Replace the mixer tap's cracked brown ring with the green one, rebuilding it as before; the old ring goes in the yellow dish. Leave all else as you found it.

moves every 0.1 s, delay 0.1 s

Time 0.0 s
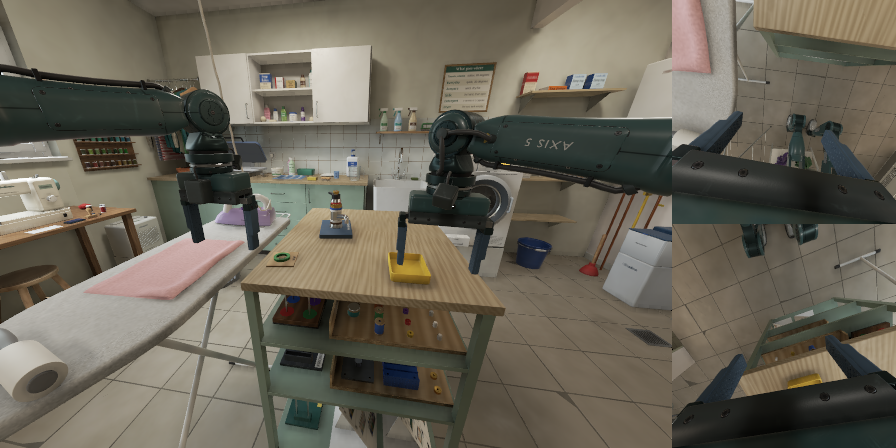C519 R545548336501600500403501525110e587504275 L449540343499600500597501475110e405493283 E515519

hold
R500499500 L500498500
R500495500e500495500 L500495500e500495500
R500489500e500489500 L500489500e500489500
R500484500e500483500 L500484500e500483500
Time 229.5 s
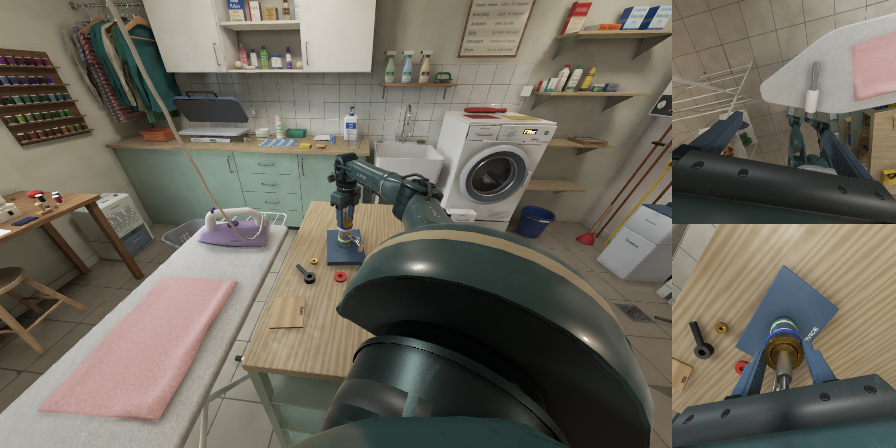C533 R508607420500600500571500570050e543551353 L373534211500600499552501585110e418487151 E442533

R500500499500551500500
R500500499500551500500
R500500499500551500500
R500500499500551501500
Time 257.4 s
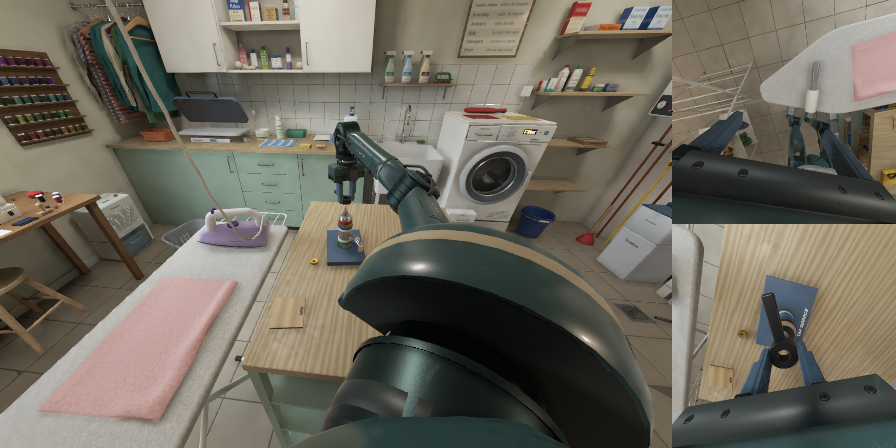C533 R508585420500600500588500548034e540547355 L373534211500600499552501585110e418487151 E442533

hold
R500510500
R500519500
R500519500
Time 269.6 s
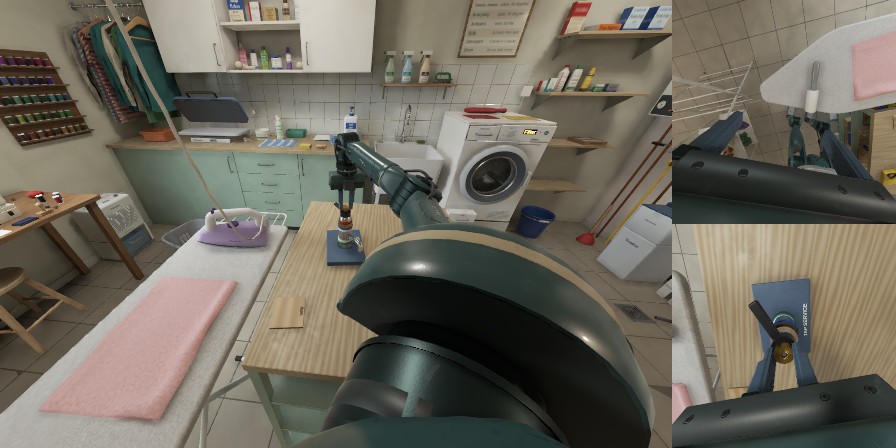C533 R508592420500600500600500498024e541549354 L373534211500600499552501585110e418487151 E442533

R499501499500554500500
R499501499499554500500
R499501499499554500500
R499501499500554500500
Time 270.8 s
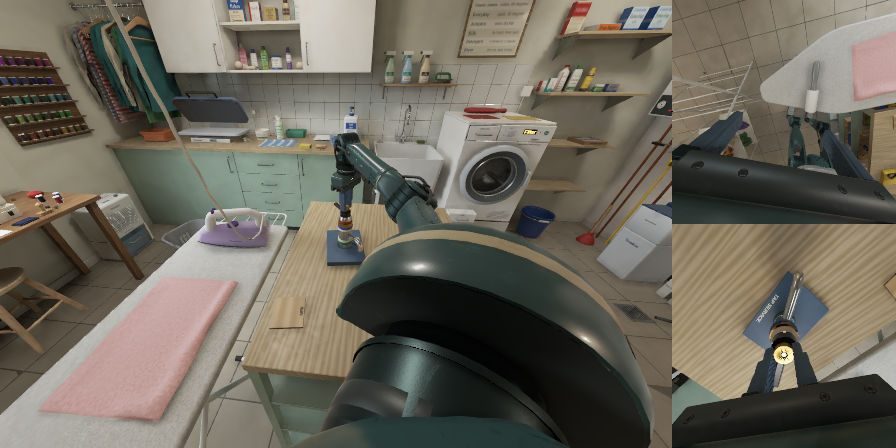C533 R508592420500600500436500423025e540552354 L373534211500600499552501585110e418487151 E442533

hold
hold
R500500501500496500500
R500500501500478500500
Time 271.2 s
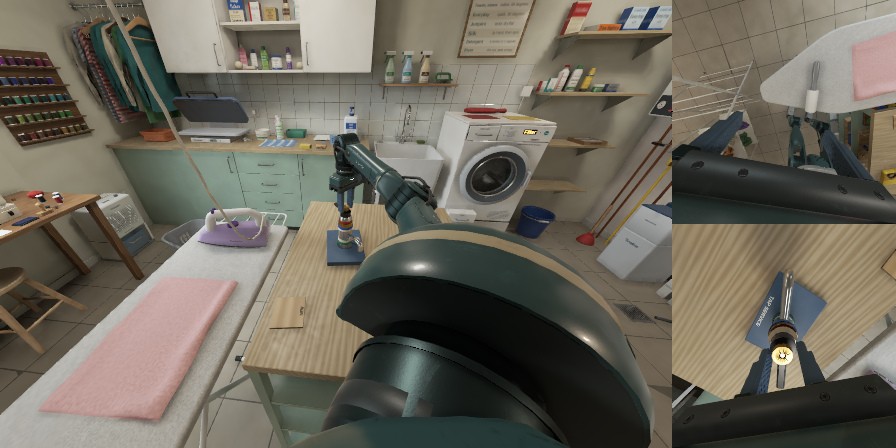C533 R508592420500600500431500428035e540552354 L373534211500600499552501585110e418487151 E442533

R500500500500459500500
R500499500500449500500
R500499500500446501500
R501500500500446500500
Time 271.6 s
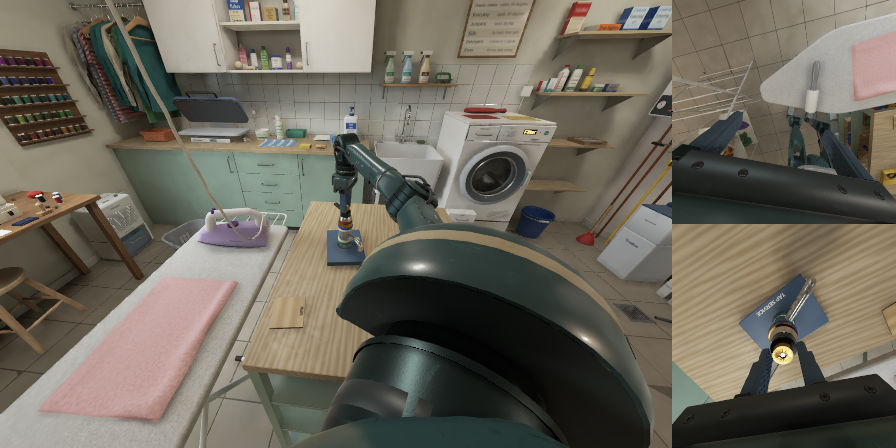C533 R508592420500600500484500401035e540551354 L373534211500600499552501585110e418487151 E442533

R501500500500447500500
R500500500500446500500
R500500500500446500500
R500500500500446500500
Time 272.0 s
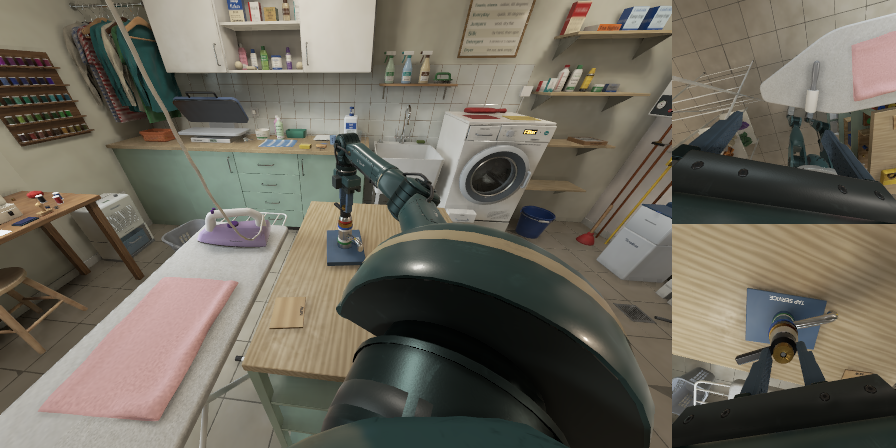C533 R508592420500600500550500413035e541551354 L373534211500600499552501585110e418487151 E442533

R500500500500447500500
R500500500500447500500
R499500500500447500500
R500500500500446500500
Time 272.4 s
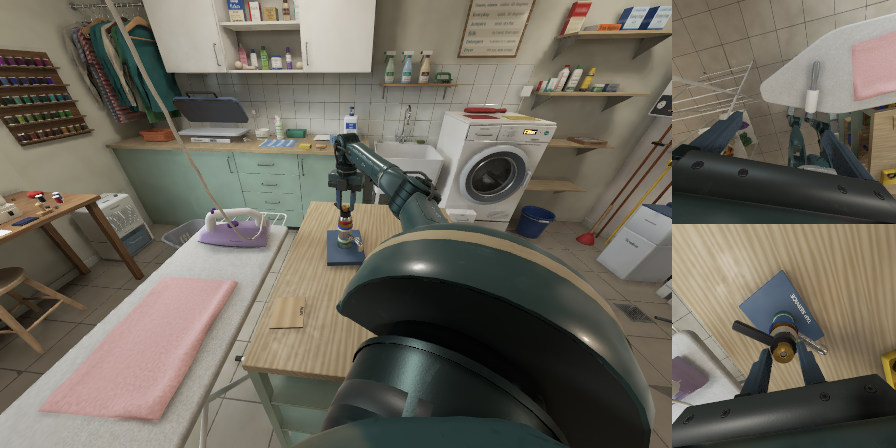C533 R508592420500600500599500484035e541549354 L373534211500600499552501585110e418487151 E442533

R500500500500446500500
R500500500500447500500
R500500500500447500500
R500500501500446500500
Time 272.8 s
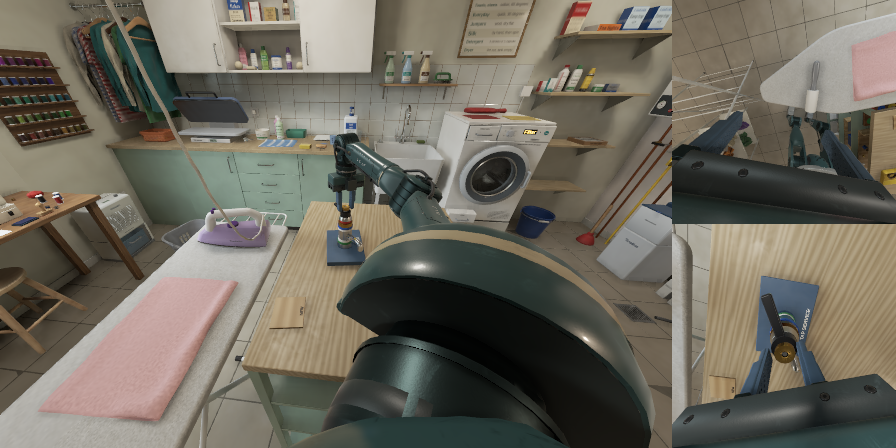C533 R508592420500600500587500550035e542549354 L373534211500600499552501585110e418487151 E442533

R500500501500446501500
R500500500500447501500
R501500500500447500500
R500500500500446500500
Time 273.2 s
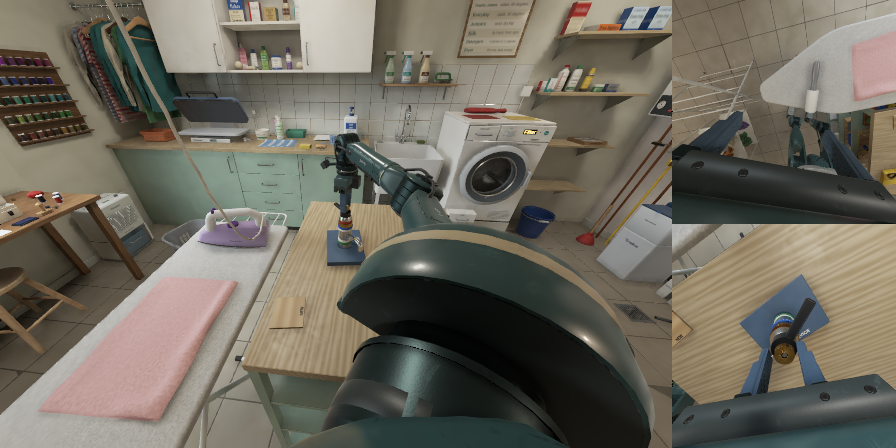C533 R508592420500600500517500599035e542548354 L373534211500600499552501585110e418487151 E442533

R499500500500446500500
R500500500500447500500
R500500500500450500500
R500500500500468500500
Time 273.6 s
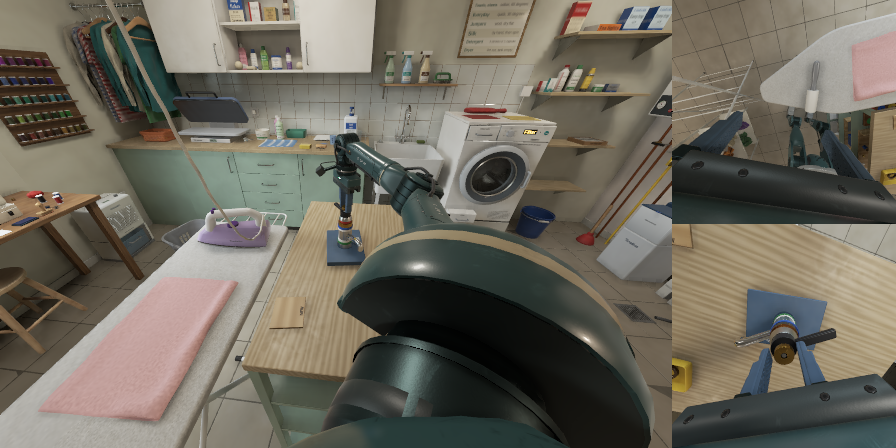C533 R508592420500600500442500582035e542547354 L373534211500600499552501585110e418487151 E442533

hold
R500500500500498500500
R500500500500500500481
hold
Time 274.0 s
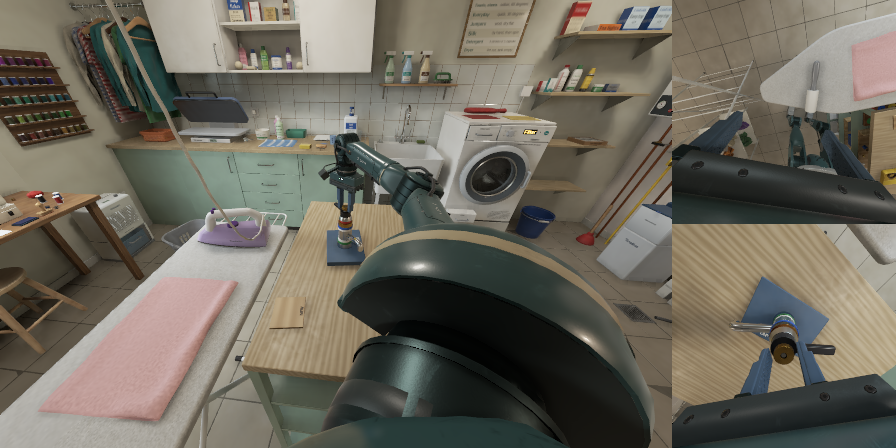C533 R508592420500600500428500569035e542547354 L373534211500600499552501585110e418487151 E442533

hold
R500500500
hold
hold
R500500500500523500500
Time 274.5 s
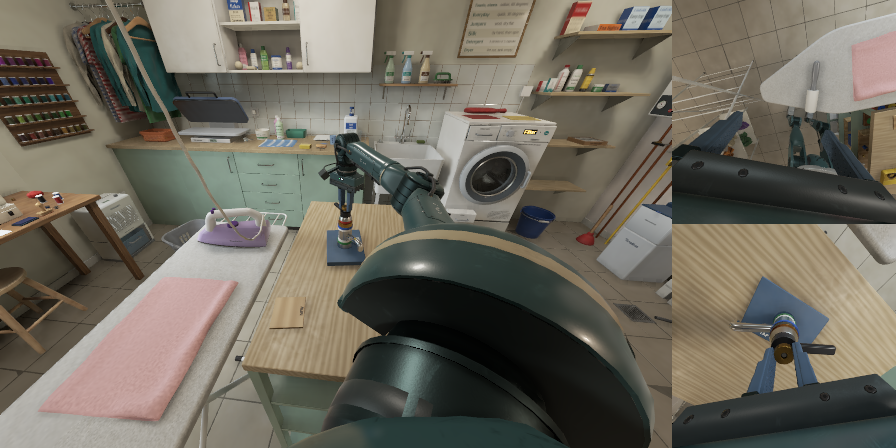C533 R508592420500600500428500569024e542547354 L373534211500600499552501585110e418487151 E442533

R500500500500546500500
R500500500500556500500
R500500500500557500500
R500500500500557500500
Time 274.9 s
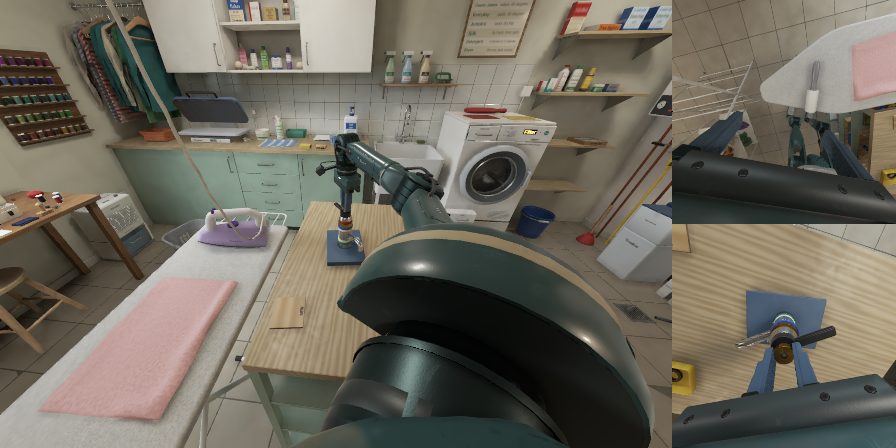C533 R508592420500600500483500599024e542548354 L373534211500600499552501585110e418487151 E442533

R500500499500557500500
R500500499500557500500
R500500499500557500500
R500500499500556500500
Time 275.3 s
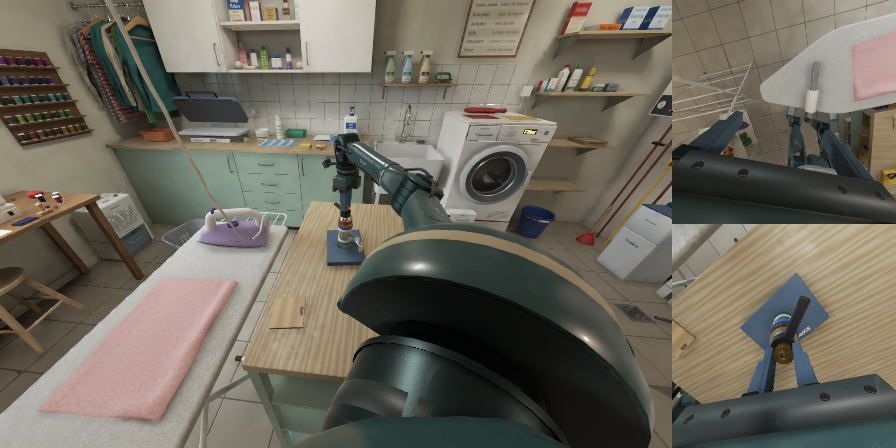C533 R508592420500600500562500579024e542548354 L373534211500600499552501585110e418487151 E442533

R500500499499556500500
R500500499499557500500
R500500499500557500500
R500500499500557500500e499504500
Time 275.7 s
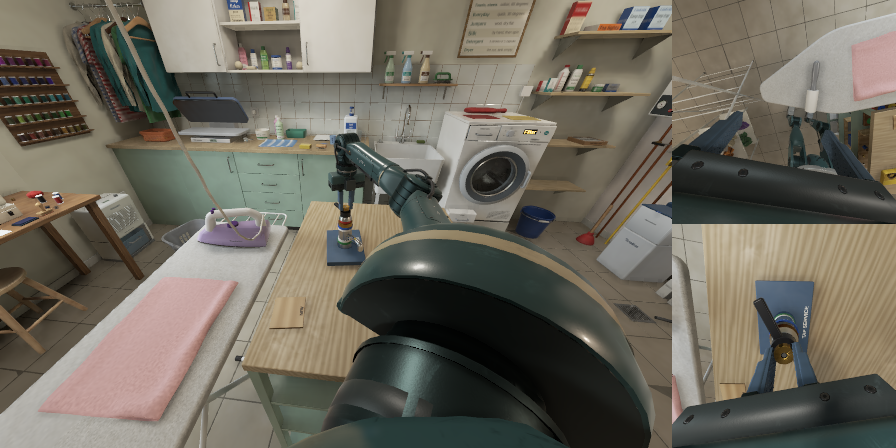C533 R508592421500600500600500508024e542549354 L373534211500600499552501585110e418487151 E442533

R499500499500557500500
R499500499500557500500
R499500499500557500500
R499500499500557500500
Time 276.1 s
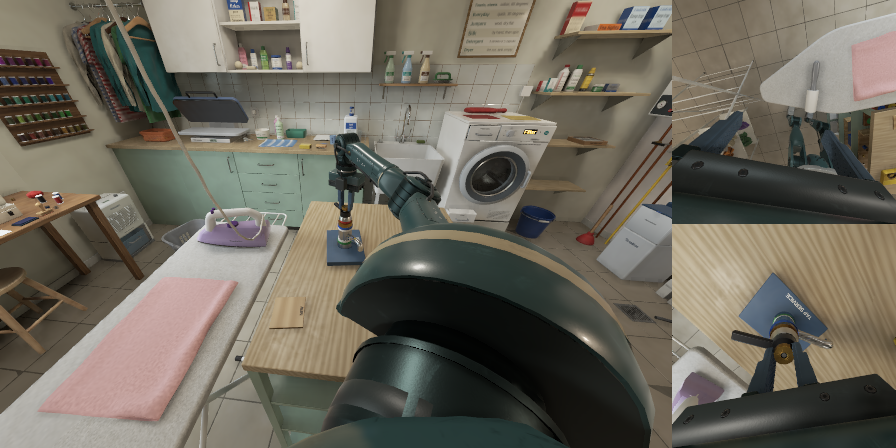C533 R508592421500600500573500431024e541550354 L373534211500600499552501585110e418487151 E442533

R499500499500557500500
R499500499500557501500
R499500499500556501500
R499500499500556500500
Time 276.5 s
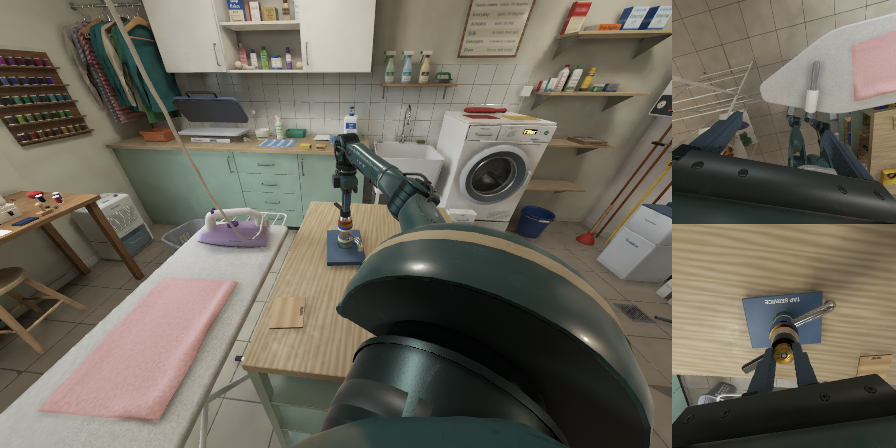C533 R508592420500600500508500400024e541551354 L373534211500600499552501585110e418487151 E442533

R498500499500554500500
R499500499500541500500
R499500500500526500511
R499500500500512500500
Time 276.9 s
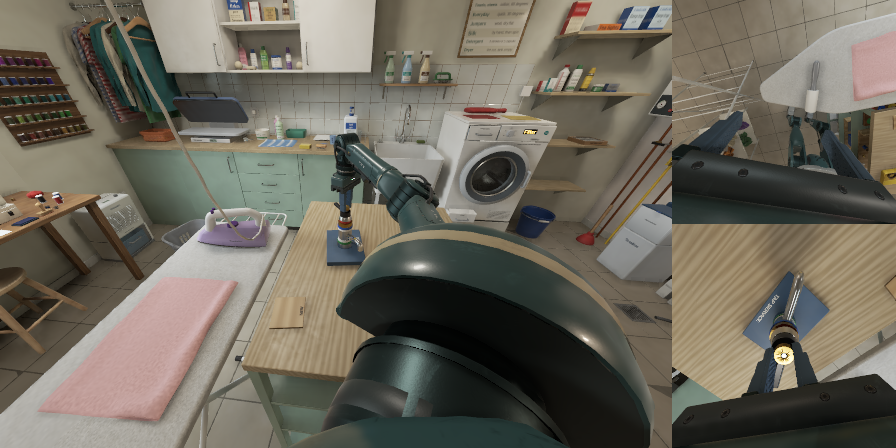C533 R508593420500600500436500423024e540552354 L373534211500600499552501585110e418487151 E442533

hold
hold
R500500500500496500500
R500500500500478500500
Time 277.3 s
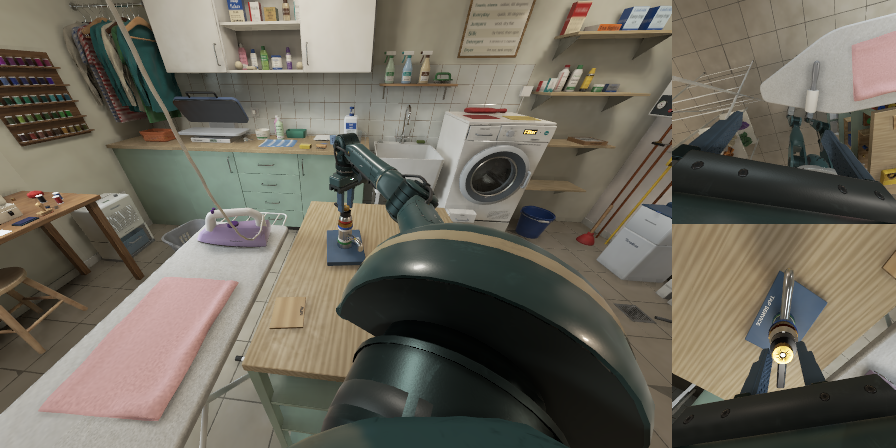C533 R508593420500600500431500427035e540552354 L373534211500600499552501585110e418487151 E442533

R500500500500459500500
R500500500500449500500
R500500500500447500500
R500500500500447500500
